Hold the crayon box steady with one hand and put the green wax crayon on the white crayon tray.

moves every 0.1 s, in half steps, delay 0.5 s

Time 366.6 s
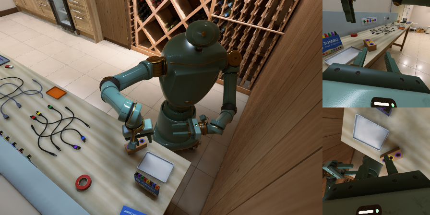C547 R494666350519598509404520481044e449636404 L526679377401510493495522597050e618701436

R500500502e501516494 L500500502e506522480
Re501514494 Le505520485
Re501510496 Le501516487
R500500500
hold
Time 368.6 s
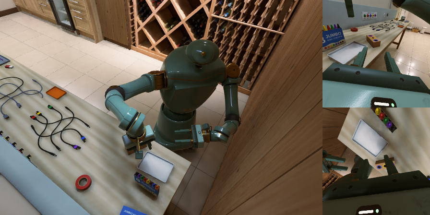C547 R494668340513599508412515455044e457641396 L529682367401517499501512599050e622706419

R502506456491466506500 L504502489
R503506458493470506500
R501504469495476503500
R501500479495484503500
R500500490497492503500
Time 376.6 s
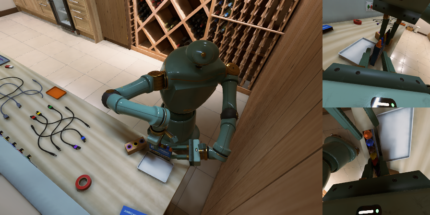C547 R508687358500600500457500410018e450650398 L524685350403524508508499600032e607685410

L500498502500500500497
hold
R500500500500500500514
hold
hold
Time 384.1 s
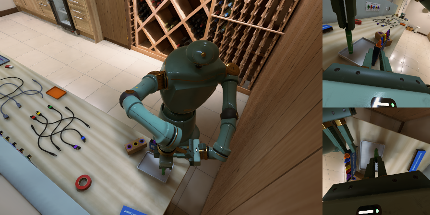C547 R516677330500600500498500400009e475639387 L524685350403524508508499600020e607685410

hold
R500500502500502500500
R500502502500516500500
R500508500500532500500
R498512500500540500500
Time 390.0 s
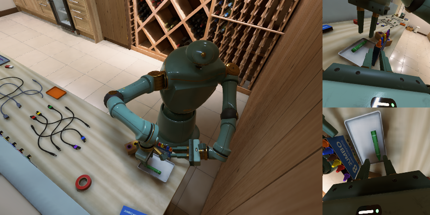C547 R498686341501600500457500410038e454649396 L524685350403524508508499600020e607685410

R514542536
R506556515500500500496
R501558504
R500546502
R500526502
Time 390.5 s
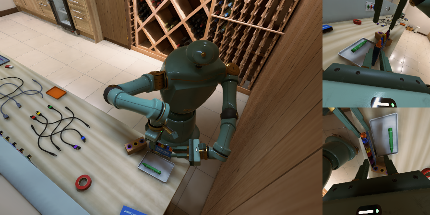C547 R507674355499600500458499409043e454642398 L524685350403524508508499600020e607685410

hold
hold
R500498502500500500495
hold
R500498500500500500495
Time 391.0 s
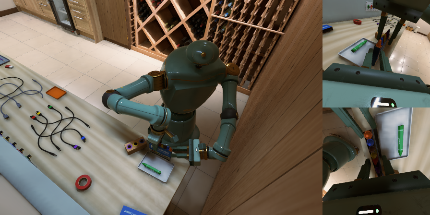C547 R508686358499600500458499409034e451650398 L524685350403524508508499600020e607685410

hold
R500500502500500500495
hold
R500498502500500498495
hold
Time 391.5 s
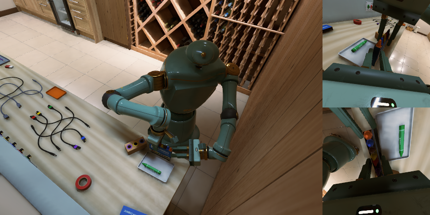C547 R508687358499600500458500409023e451651398 L524685350403524508508499600020e607685410

hold
hold
R500498502500500500495
hold
hold
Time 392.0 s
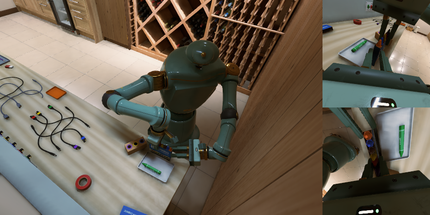C547 R508687358500600500457500409017e451651398 L524685350403524508508499600020e607685410

L498498502498500500520
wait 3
L508500500500500500506
L522498499
R500490500 L533496503500500500513
R500474500 L536492514
R497460497 L532488523500500500511
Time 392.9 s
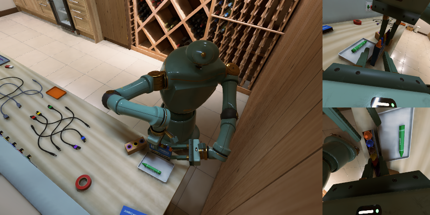C547 R508687358500600500458500409017e451651398 L524685350403524507508500600040e607685410

R495454489 L523486530
R489462470500502500500 L512490524
R481478445500504500500 L505494513
R475494428
R474498422498504500500
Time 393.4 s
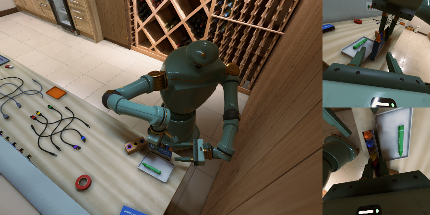C547 R508685358500600500458500409017e451650398 L530685351403524507507500600059e612688410

R474498424498506500500
R474496424498506500500
R472500422
R475504426496504501500
R477510434496504501500
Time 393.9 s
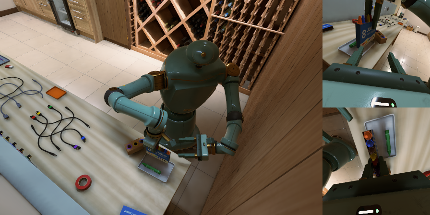C547 R504678347500600501456501410017e456644396 L533683355403524507507500600070e618692412

R480514441498504500500
R486522458
R493532477
R496534493
R498526498
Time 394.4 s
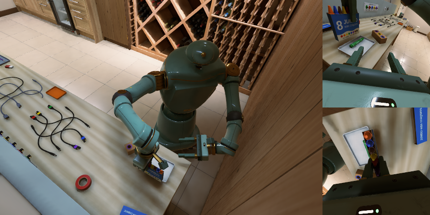C547 R498678327500600501452501412017e467642389 L533683355403524507508500600070e618692411

R500516500
R500506502
hold
hold
R500500502500502500527
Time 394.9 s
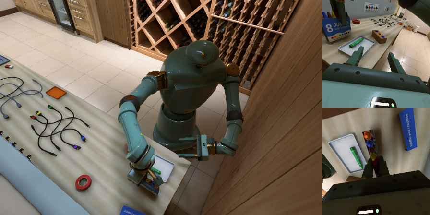C547 R495685317500600500451500413017e474645385 L533683355403524507508500600070e618692411

hold
hold
hold
R500494502
R500480502
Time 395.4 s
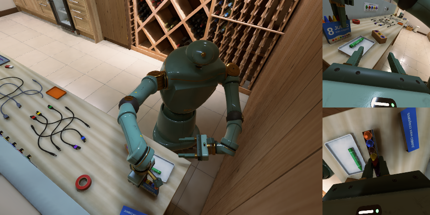C547 R494687317500600500451500413017e473647385 L533683355403524507508500600070e618692411

R500462502500500500505
R498440502
R495426507500500500508
R480428521
R461440538500500500508
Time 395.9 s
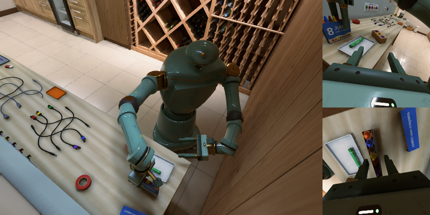C547 R494687317500600500450500413044e473647385 L533683355403524507508500600070e618692411

R446452549
R444460552500500500505
R453468546
R465478535
R482488519
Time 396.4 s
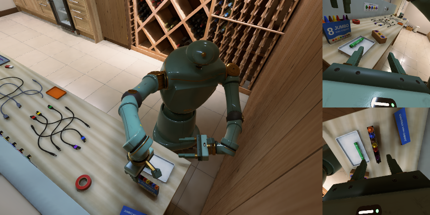C547 R492671320500600500450500413065e477638387 L533683355403524507508500600070e618692411

hold
hold
hold
hold
hold
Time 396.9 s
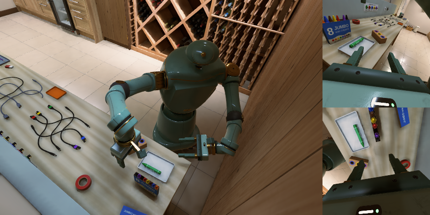C547 R480663330500600499450499413070e463634395 L533683355403524507508500600070e618692411

hold
hold
hold
hold
hold
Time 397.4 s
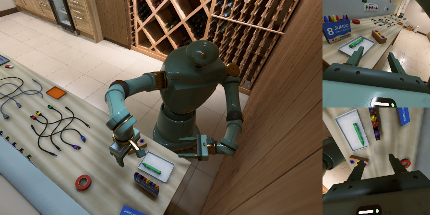C547 R480663330500600500450500413070e462633396 L533683355403524507508500600070e618692411

hold
hold
hold
hold
hold
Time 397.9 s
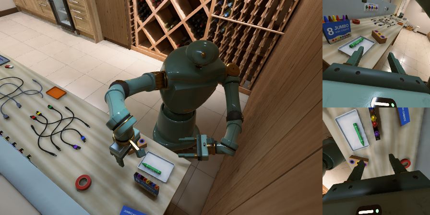C547 R480663330500600500450500413070e462633396 L533683355403524507508500600070e618692411

done
